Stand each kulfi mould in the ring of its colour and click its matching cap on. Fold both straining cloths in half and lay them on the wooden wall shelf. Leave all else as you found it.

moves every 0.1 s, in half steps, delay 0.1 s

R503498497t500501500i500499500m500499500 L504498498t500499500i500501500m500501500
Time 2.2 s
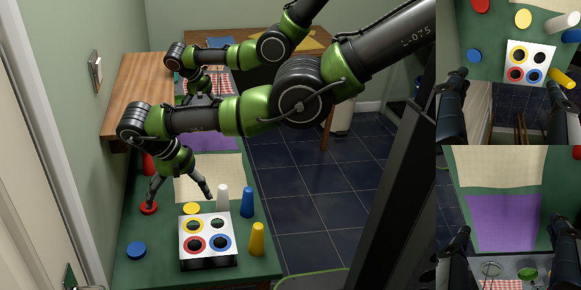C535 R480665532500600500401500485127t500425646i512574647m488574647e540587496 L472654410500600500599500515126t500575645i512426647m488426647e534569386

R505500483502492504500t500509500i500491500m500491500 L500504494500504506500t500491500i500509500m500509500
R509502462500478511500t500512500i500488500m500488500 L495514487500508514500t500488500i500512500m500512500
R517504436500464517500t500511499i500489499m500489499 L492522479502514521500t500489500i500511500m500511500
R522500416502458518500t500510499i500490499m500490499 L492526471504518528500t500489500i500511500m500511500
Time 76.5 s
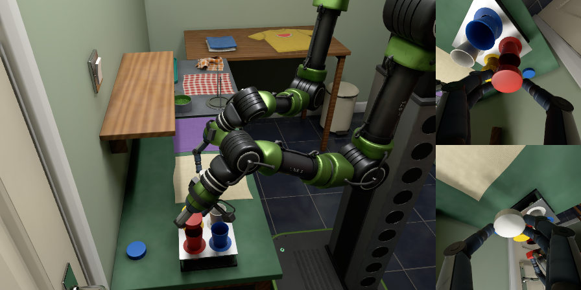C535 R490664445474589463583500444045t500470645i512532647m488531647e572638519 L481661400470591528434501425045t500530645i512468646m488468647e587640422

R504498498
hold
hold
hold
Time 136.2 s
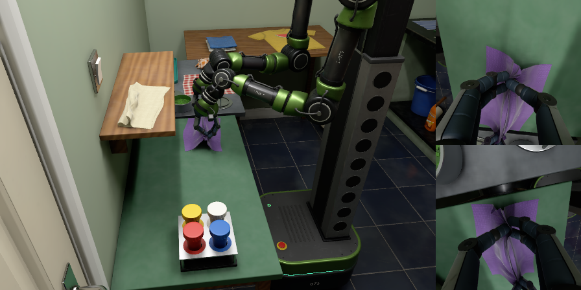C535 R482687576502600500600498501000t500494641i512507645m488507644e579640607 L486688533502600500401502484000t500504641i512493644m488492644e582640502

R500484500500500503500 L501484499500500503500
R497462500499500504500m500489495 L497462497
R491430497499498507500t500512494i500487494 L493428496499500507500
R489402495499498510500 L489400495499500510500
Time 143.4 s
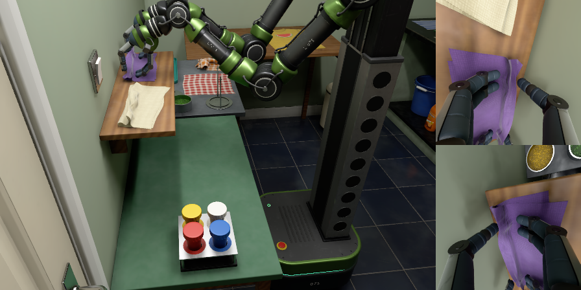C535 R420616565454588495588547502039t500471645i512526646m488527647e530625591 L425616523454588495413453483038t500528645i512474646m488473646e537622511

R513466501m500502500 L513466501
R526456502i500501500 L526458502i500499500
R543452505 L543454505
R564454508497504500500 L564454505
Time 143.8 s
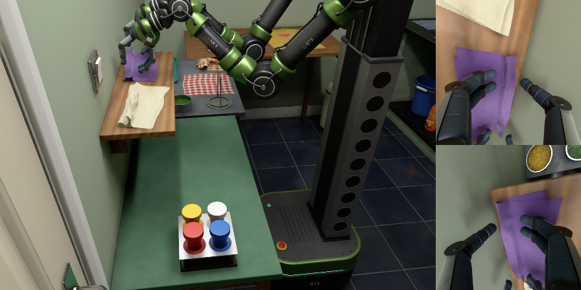C535 R424610565453588495588547502041t500471645i512528646m488528647e529624590 L428610524453588495413453483040t500529645i512472646m488472646e536622512

R582460509496506502500 L582460506501502501500
R597468512493506502500 L598466507
R608474511494504500500 L608472508
R612480513 L611478511501500499500
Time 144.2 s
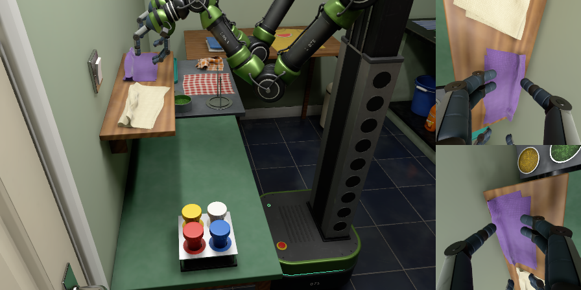C535 R441604567452588493588548498041t500471645i512528646m488528647e535628591 L446603525452588496414452484040t500529645i512472646m488472646e543626513

R612484513497502500500 L612484513
R606490513 L606488513
R598492510 L598492513
R584494508 L582494512
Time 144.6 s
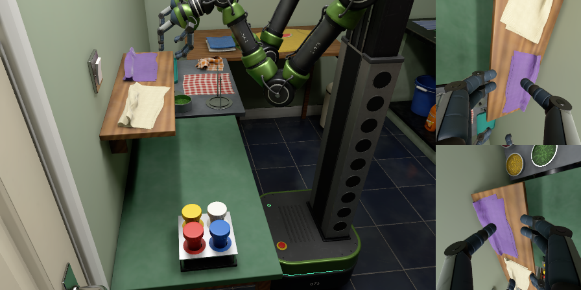C535 R459602569452587492587548497041t500471645i512528646m488528647e545633592 L464601527453588496413453483040t500529645i512472646m488472646e551630513

R567496505 L564496508
R540498505 L540498505
R518500501
R506500500
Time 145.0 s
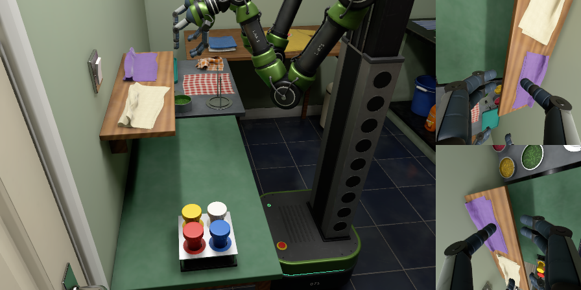C535 R466601570452587492588548497041t500471645i512528646m488528647e549634593 L470601528453588496413453483040t500529645i512472646m488472646e555632514

hold
hold
R491500497494508497500t500495500i500505500m500505500 L497500483507488498500t500504500i500496500m500495500
R480502495489516495500t500487500i500513500m500513500 L489502462514478500500t500513500i500487500m500487500
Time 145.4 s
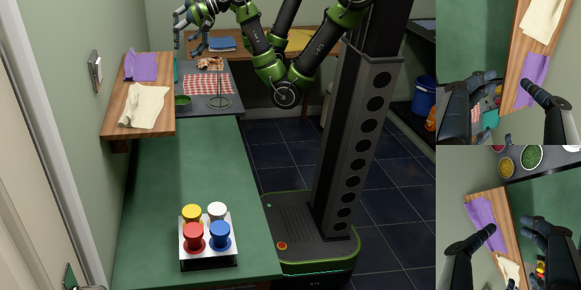C535 R466602570452588492588547496043t500470645i512529646m488529647e549634593 L470601528453588496413454482042t500530645i512471646m488471646e555632514

R466504492481524493500t500486500i500514500m500514500 L479504441523468499500t500514500i500486500m500486500
R457506490479530494500 L471506429525462499500
R452506487477534492500 L468506420527460501500
R450508486474536492500 L468506415527460501500
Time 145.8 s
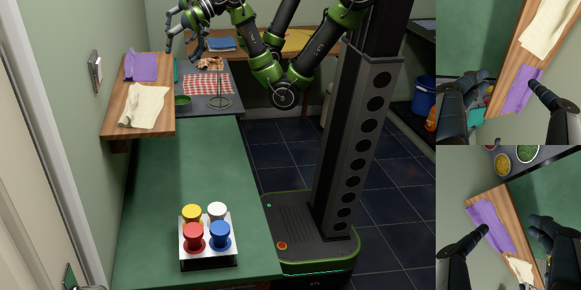C535 R458603568455589490588542476069t500456645i512542646m488542647e544632591 L465602517455589499419459458068t500543646i512458646m488458646e552631510

R447508486474536492500 L466508410525460499500
R444508486473538491500 L465508406525460499500
R442508486473538491500 L463508405525460499500
R440508485473540491500 L462508401527460501500
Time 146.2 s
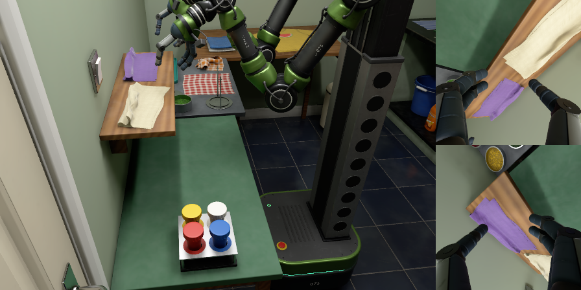C535 R449605566457589485581531451070t500456645i512543646m488543647e536628588 L459604501455589503432468434069t500544645i512457646m488458646e547629504

R440508485473538491500 L462508401527460501500
R442508486473538491500 L462508401527460501500
R443508487474538492500 L463508405525460499500
R446508487474538492500 L465508409525460499500
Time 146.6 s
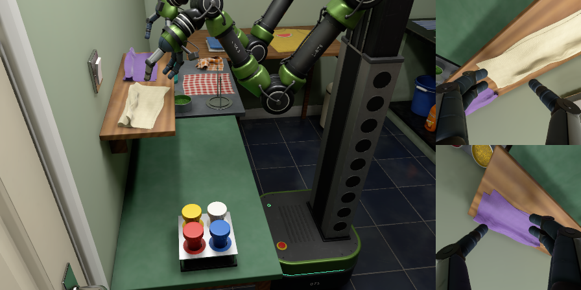C535 R438607563458589480569517429070t500456645i512543646m488543647e528622585 L451606483454589507450481415069t500544645i512457646m488458646e541626496

R449508487474538492500 L468506415525460499500
R452508490474536492500 L470506419527460501500
R457506490476534494500 L473506427525460499500
R462506491480530495500 L478506436525462499500
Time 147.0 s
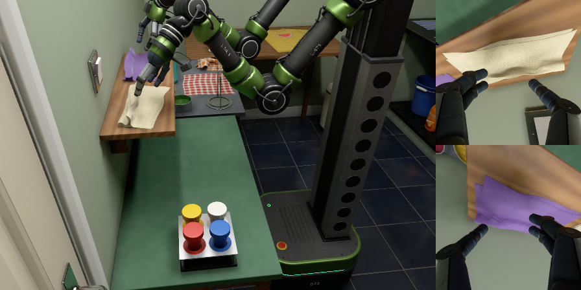C535 R429608560458587476552502414070t500456645i512543646m488543647e522617584 L445607469452587510472496404069t500544645i512457646m488458646e536622489

R470504494483524495500 L483502451523468499500
R479502496487518496500 L489502462517474500500
R490500499 L494498478510484501500
hold
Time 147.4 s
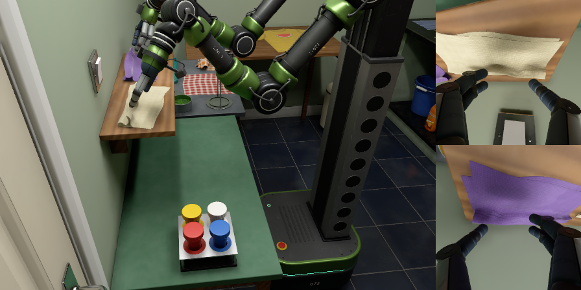C535 R424609559457586474540493409070t500456645i512543646m488543647e518614583 L442608461451586512489507401069t500544645i512457646m488458646e533619485

R501498501
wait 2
R501498501
hold
L502500504
hold
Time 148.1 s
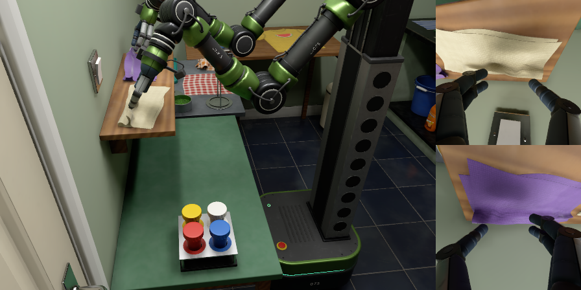C535 R424609559457586474541493409070t500456645i512543646m488543647e518613583 L442608461451586512489507401069t500544645i512457646m488458646e533619485

hold
hold
R494510500 L493510502
R487522499 L482524499
R482532499 L473534499
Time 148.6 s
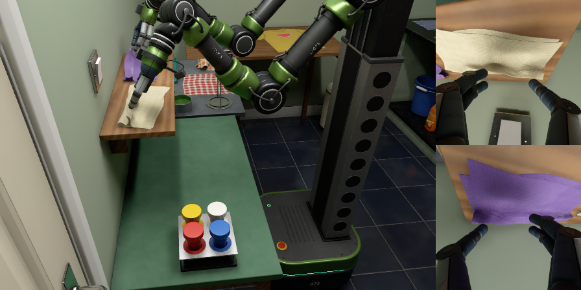C535 R423610559457586474541493409070t500456645i512543646m488543647e518613583 L442609461451586512489507401069t500544645i512457646m488458646e533619485

R482532499 L472534498
R483530500 L476532499
R486524500 L479528499
R489520500 L483522500
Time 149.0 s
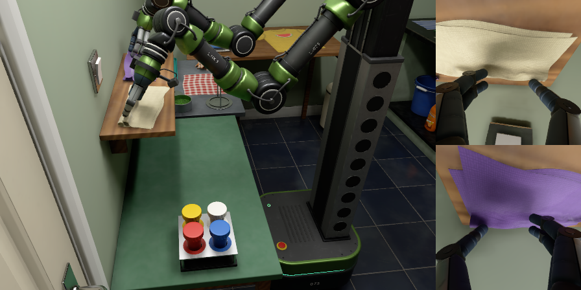C535 R419616559457586474541493409070t500456645i512543646m488543647e518614584 L437615460451586512489507401069t500544645i512457646m488458646e533620486

R492514500 L489516500
L494508500
hold
R501500501
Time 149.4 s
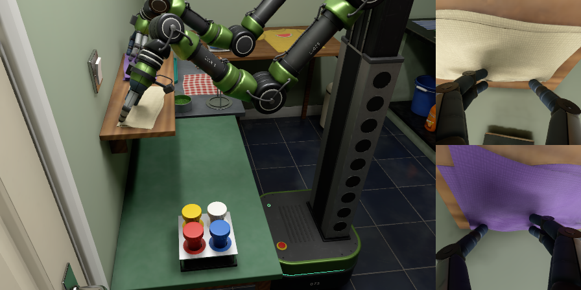C535 R418618558457586474541493409070t500456645i512543646m488543647e518614584 L434618460451586512489507401069t500544645i512457646m488458646e533620486

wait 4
R503498503
hold
hold
R503492503 L501492501
R503484503 L501484501
R503472503 L501472501
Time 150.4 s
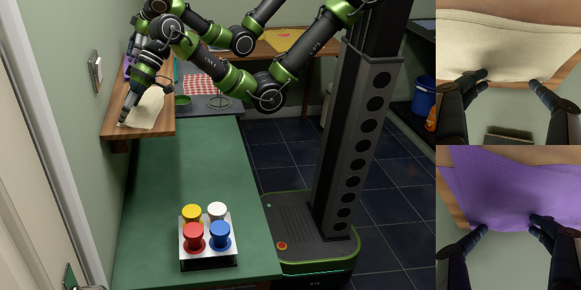C535 R418618559457586474541493409070t500456645i512543646m488543647e518614584 L434618460451586512489507401069t500544645i512457646m488458646e532619486

R504464501 L506462503
R511454503 L511454503
R520450502 L520450505
R541450500501498501500 L537450510497502500500
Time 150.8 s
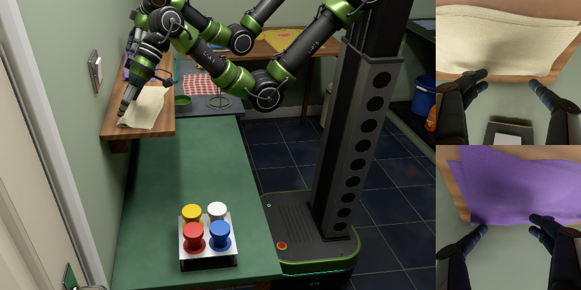C535 R419611559457586474541493409070t500456645i512543646m488543647e516612583 L435611460451586512489507401069t500544645i512457646m488458646e530617485

R562454498503496506500 L553454517496506502500
R585462495504492507500 L573462525493510502500
R600468493507490510500 L584468530492512503500
R610474491509488508500 L594474534490514502500
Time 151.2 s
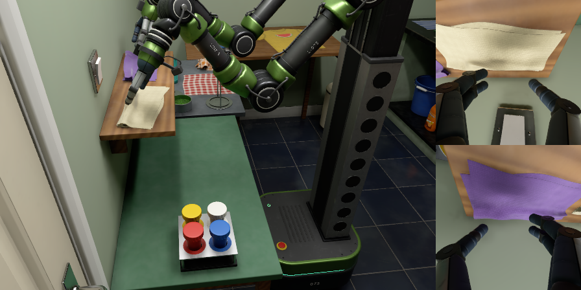C535 R429604558455585474543496410070t500456645i512543646m488543647e521616582 L444604463450586511486504401069t500544645i512457646m488458646e533620486

R614480490510486510500 L596478536489516503500
R609486490509486508500 L591482534489516503500
R603490490507486510500 L586488534490514502500
R587492492506490508500 L572490529492512500500
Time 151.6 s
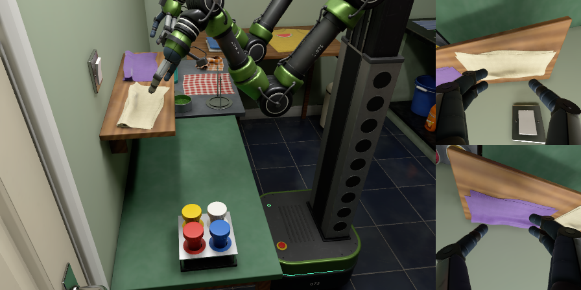C535 R450601556451584475551504414070t500456645i512543646m488543647e532623581 L462601469449585510476497403069t500544645i512457646m488458646e541626489

R571494495506492506500 L559494522493510499500
R544496497 L536496515
R520498499501496501500
L506500503500500500500
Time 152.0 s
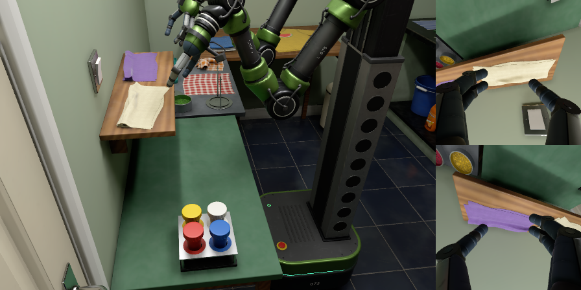C535 R459600555450583475554508416070t500456645i512543646m488543647e538626580 L469600472450586509472494404069t500544645i512457646m488458646e545628491

R501498501500500500500
R501498501
hold
hold
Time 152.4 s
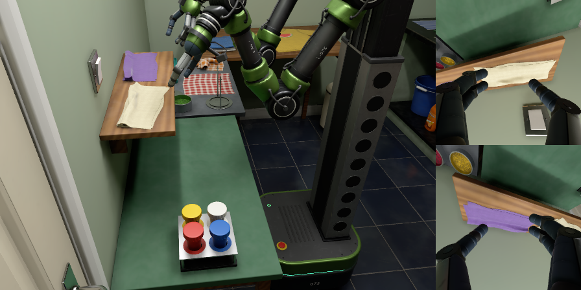C535 R459600555450583475554508416070t500456645i512543646m488543647e538626580 L469600472450586509472494404069t500544645i512457646m488458646e545628491

hold
hold
hold
hold
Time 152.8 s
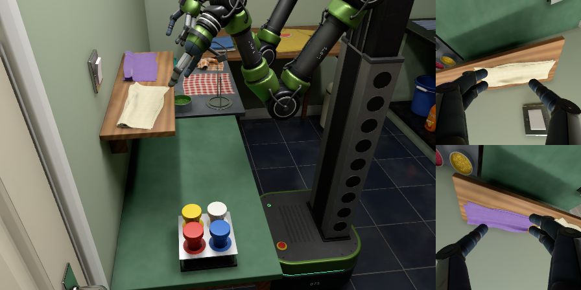C535 R459600555450583476554508416070t500456645i512543646m488543647e537626580 L469600472450586509472494404069t500544645i512457646m488458646e545628491

hold
hold
hold
hold
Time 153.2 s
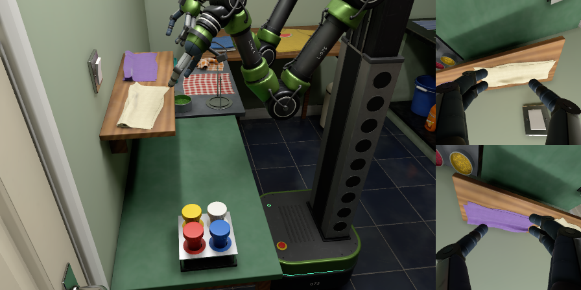C535 R459600555450583476554508416070t500456645i512543646m488543647e537626580 L469600472450586509472494404069t500544645i512457646m488458646e545628491

done
